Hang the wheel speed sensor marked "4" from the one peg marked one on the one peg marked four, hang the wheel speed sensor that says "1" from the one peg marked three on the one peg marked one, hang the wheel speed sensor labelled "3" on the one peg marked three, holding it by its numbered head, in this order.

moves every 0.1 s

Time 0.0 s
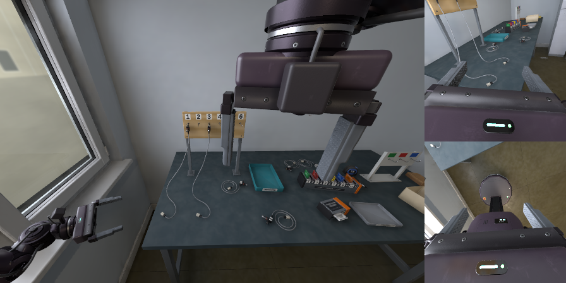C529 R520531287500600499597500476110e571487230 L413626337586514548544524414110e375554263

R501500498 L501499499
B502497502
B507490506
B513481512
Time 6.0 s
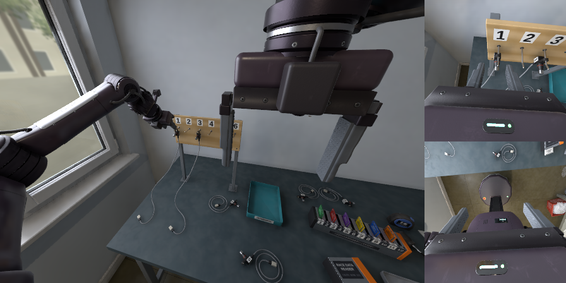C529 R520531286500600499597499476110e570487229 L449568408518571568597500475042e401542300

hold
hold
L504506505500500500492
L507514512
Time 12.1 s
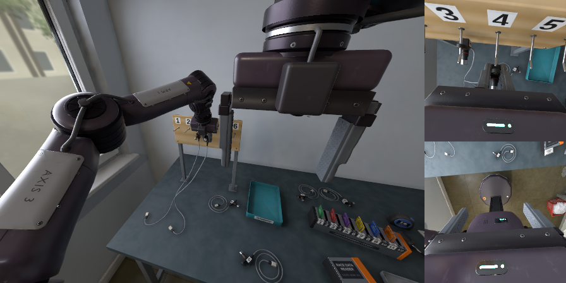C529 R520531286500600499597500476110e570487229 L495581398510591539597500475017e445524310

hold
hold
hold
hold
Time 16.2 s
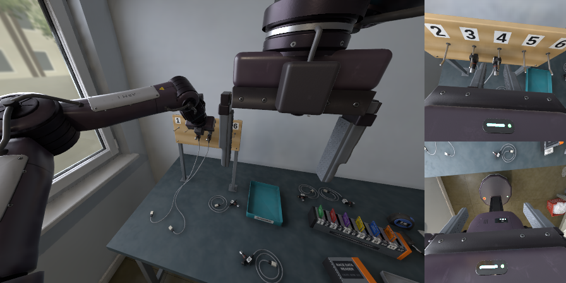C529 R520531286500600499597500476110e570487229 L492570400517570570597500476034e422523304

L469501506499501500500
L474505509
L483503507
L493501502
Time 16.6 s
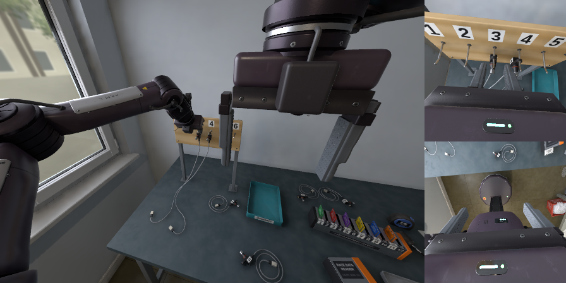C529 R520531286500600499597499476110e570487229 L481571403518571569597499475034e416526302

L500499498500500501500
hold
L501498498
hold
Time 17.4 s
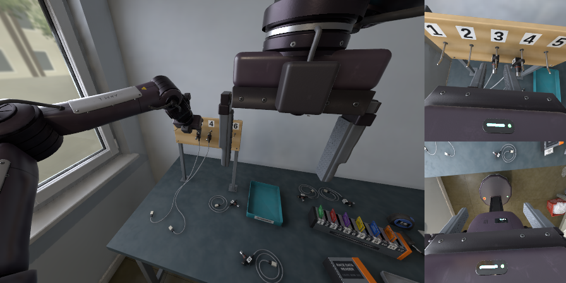C529 R520531286500600499597499476110e570487229 L480571403517571568597500475034e416526303

L503504504
L504511510
L505516513
L505517514
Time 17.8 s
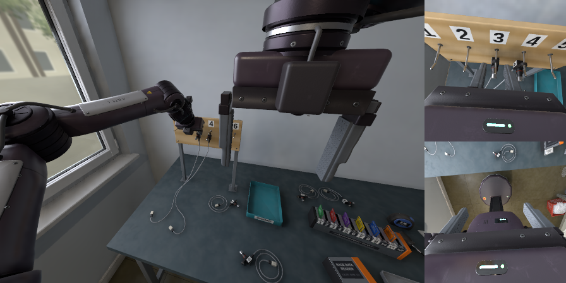C529 R520531286500600499597499476110e570487229 L481575407517571568597500475034e419528305

L504515512
L503511508
L503509506
L503507505
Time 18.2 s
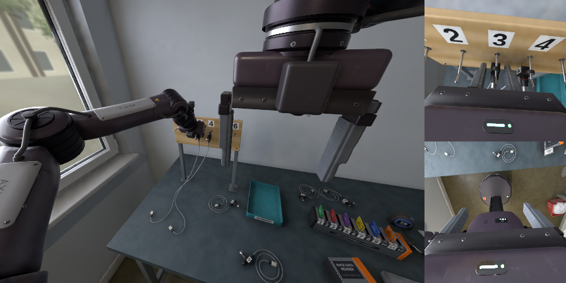C529 R520531286500600499597499476110e570487229 L483581412517571568597500475034e422531308

L502504502
hold
hold
L500499498500500500466
hold
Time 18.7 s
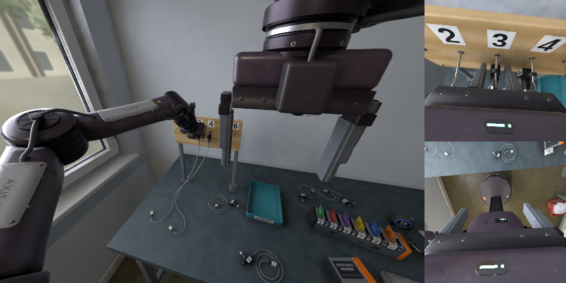C529 R520531286500600499597499476110e570487229 L483583413517571568597500475034e423531308

hold
hold
hold
hold
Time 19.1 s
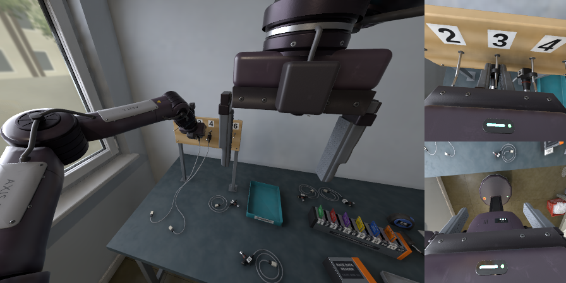C529 R520531286500600499597499476110e570487229 L483583413517571568597500475017e423531308

hold
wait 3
L502498497
hold
hold
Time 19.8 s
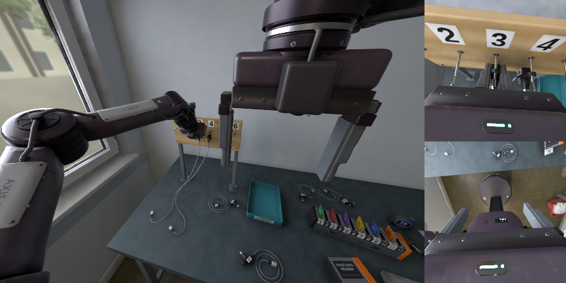C529 R520531286500600499597499476110e570487229 L483583413517571568597500475017e423531308

hold
L499498494498500500500
L498498490495500501500
L498500488490500503500
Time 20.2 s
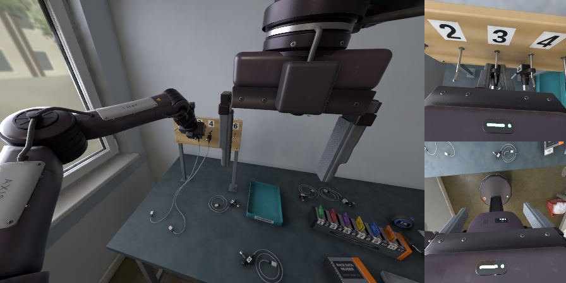C529 R520531286500600499597499476110e570487229 L483582411517573566597500475017e423530308

L498501488485500504500
L499500488483500505500
L499499488483500505500
L499497488488500504500
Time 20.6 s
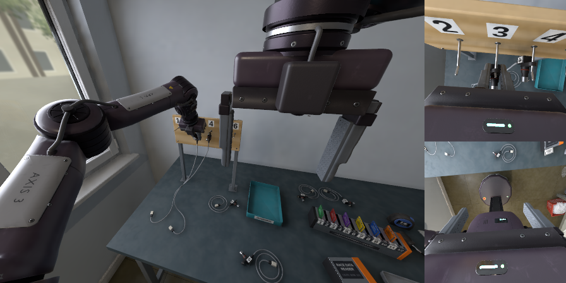C529 R520531286500600499597499476110e570487229 L481583406511589544597500475017e436528310

L498495487493500502500
L497494487496500501500
L497493487
L494492484e489492495
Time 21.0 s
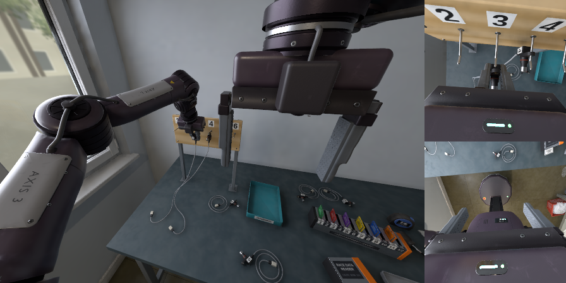C529 R520531286500600499597499476110e570487229 L480580401510591539597500475017e438526310

L489492484
L476494492
L463497501
L455498508
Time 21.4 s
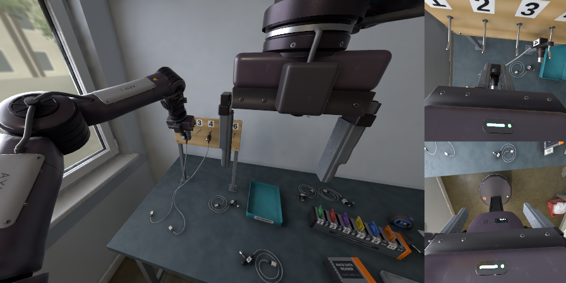C529 R520531286500600499597500476110e570487229 L467578400510591539597500475017e428524307

L452499511
L460500511
L472502510
L487503511
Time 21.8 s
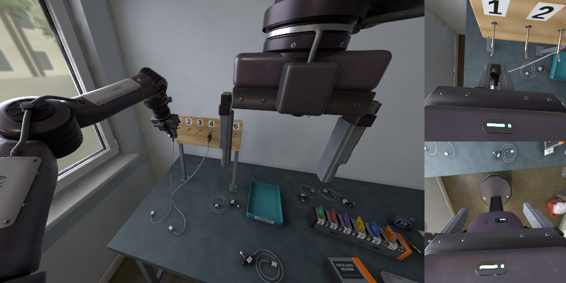C529 R520531286500600499597499476110e570487229 L452579405510591539597500475017e425526306

L497504512
L501503508
hold
L500499498
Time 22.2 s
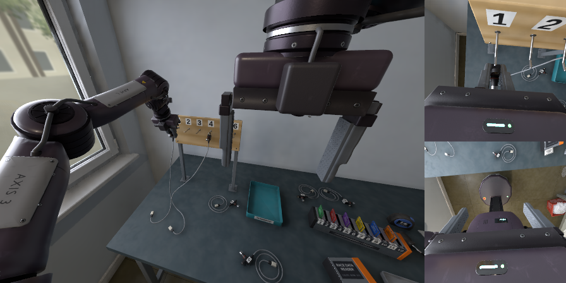C529 R520531286500600499597500476110e570487229 L451581409510591539597500475017e428527308

hold
hold
hold
hold
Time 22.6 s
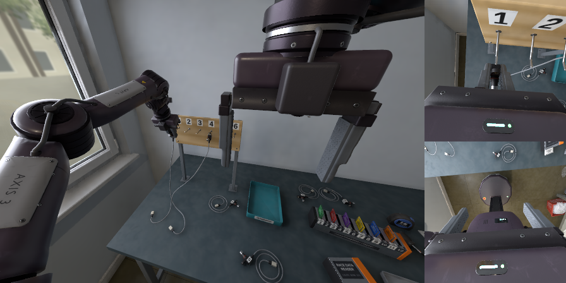C529 R520531286500600499597499476110e570487229 L451581409510591539597500475017e429527308

L502500497
L501500497
hold
hold
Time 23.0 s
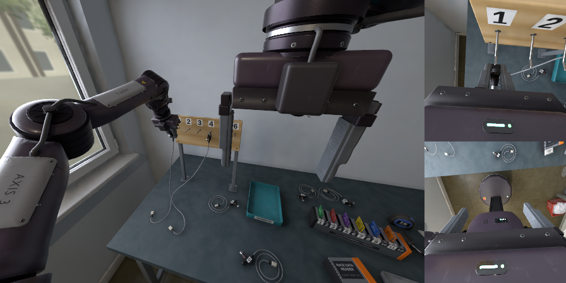C529 R520531286500600499597499476110e570487229 L451581409510591539597500475017e428527308

hold
hold
L502500501
L502502504
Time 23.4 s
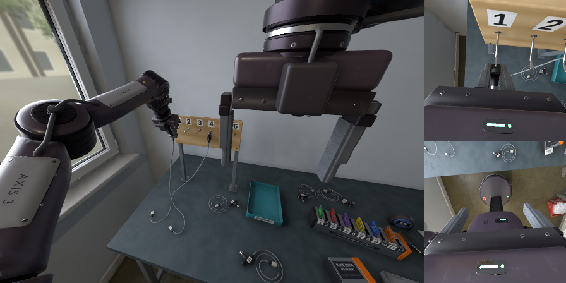C529 R520531286500600499597499476110e570487229 L451581410510591539597500475017e429528309

L502503505
L503502506501500500500
L503502506503500499500
L503503505506500498500
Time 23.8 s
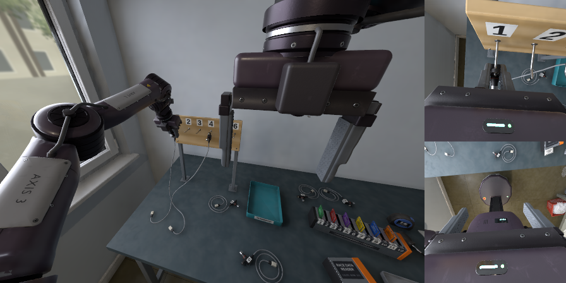C529 R520531286500600499597500476110e570487229 L452583413511590542597500475017e432529310

L502501506512500497500
L502499507516500496500
L503498507517500496500
L504497508516500496500
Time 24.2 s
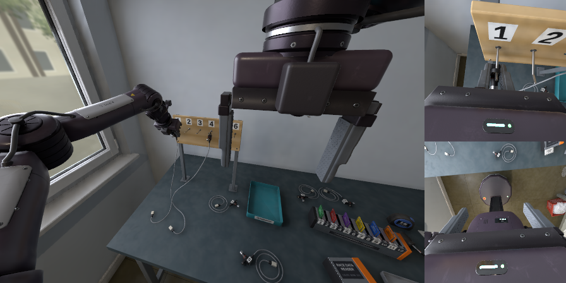C529 R520531286500600499597499476110e570487229 L453583417515579559597501475017e416533306

L505497508512500496500
L504498507508500497500
L503498503
hold
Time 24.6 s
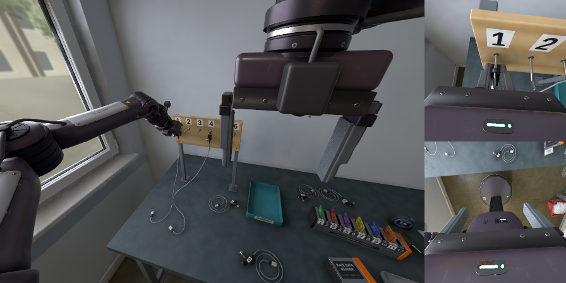C529 R520531286500600499597500476110e570487229 L454583420518571569597500475017e410536304

L500498498
hold
L500499498501500500517
hold
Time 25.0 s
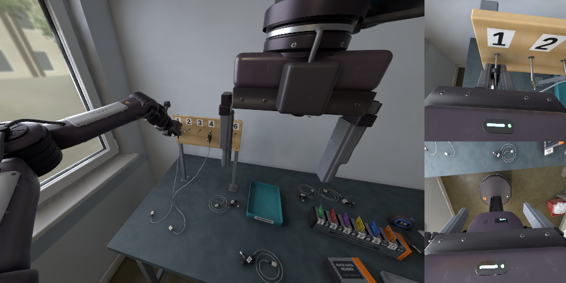C529 R520531286500600499597499476110e570487229 L454583420518570569597500475017e410536304

hold
hold
hold
hold
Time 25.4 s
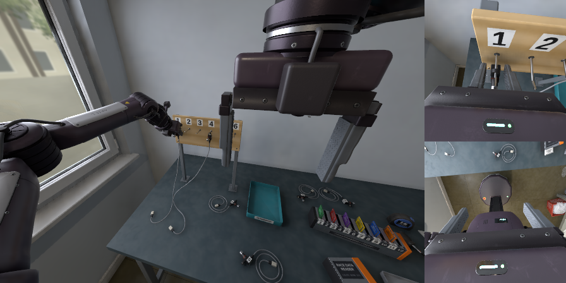C529 R520531286500600499597499476110e570487229 L454583420518570569597500475034e410536304

L501497498
L499491493
L498484486
L496477480e492489490
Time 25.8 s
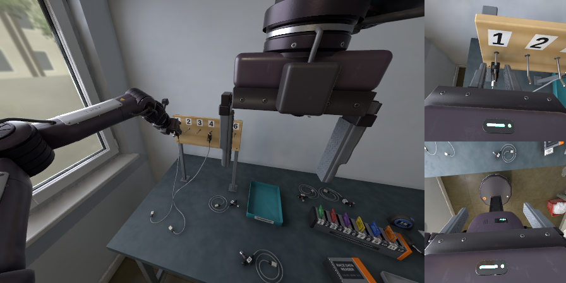C529 R520531286500600499597499476110e570487229 L453578416518570569597500475034e408535302

L496475475
L501480466499503501500
L507491458499506501500
L513505456500509501500
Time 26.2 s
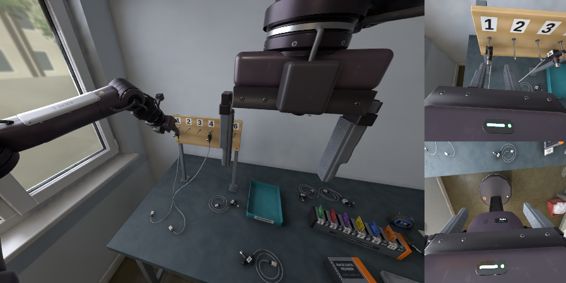C529 R520531286500600499597500476110e570487229 L454572401521570568595501469034e399532294

L518517456499511501500
L520522456499511500500
L521524455499511500500
L521523454499512501500
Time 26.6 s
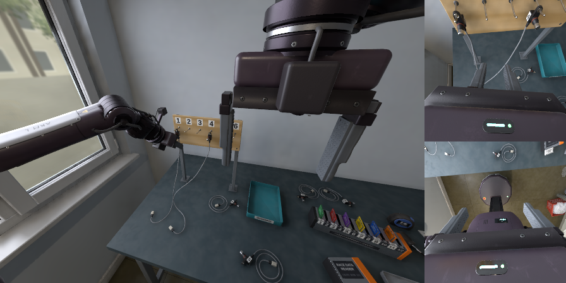C529 R520531286500600499597499476110e570487229 L463582382532571563589501454034e390539287

L521522454499512501500
L520522455499512500500e489510487
L518521458499511500500e490510488
L515516466499509501500
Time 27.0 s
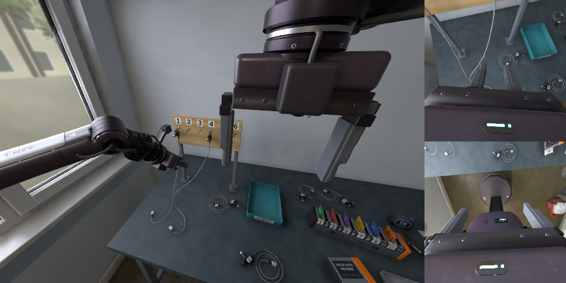C529 R520531286500600499597500476110e570487230 L470590365540572557581501441034e383545281

L511512475499506501500
L506506486500503500500
hold
hold
L501499499
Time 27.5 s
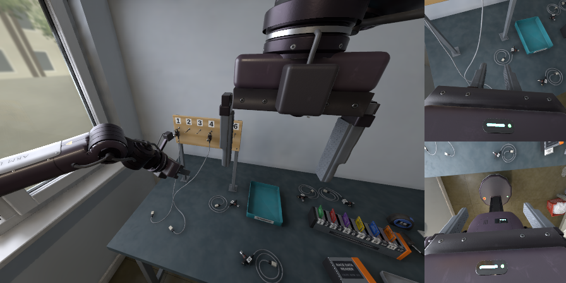C529 R520531287500600499597499476110e570487230 L473594359543572554577502437034e382548279

hold
hold
L500499499
L500499500
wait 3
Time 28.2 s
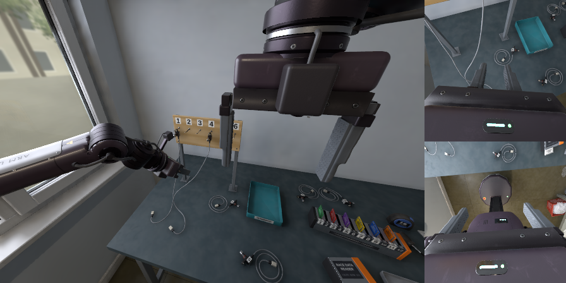C529 R520531287500600499597499476110e570487230 L473594359543572554577501437034e382547279

B501498498
B504494491
B508487481
B512480470
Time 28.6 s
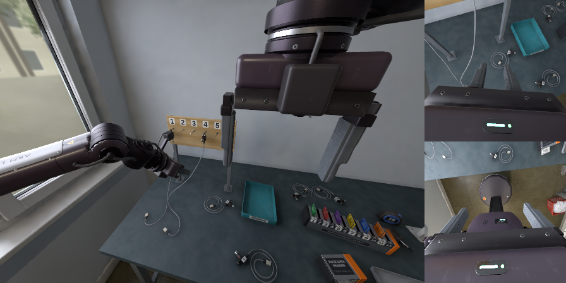C529 R521531287501600499597499476110e571487231 L474594360543572554577501437034e382547278

B516473460
L505499499 B520467452
B522462445
B524457438
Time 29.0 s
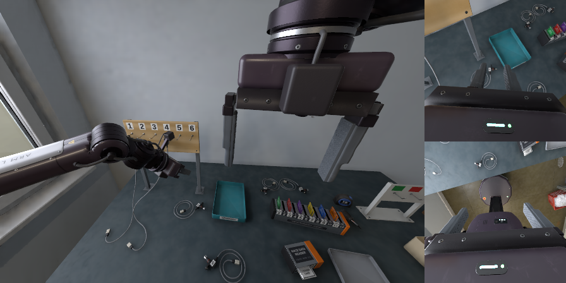C529 R521531287500600499597499476110e568487230 L474594359543572554577501436034e379547275

B526453432
B528450428
B529448425
B529446423
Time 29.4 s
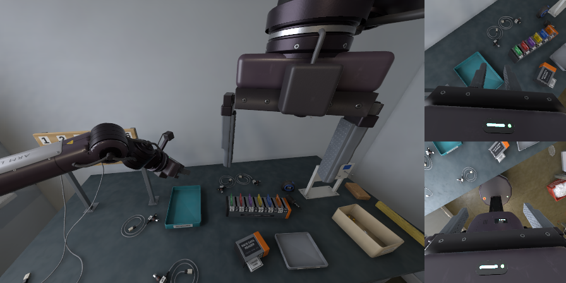C529 R521531286500600499597499476110e567487230 L473594359543572554577501436034e378547274

B530446422
L501498497500500500500 B530447423
B528448426
B527450429
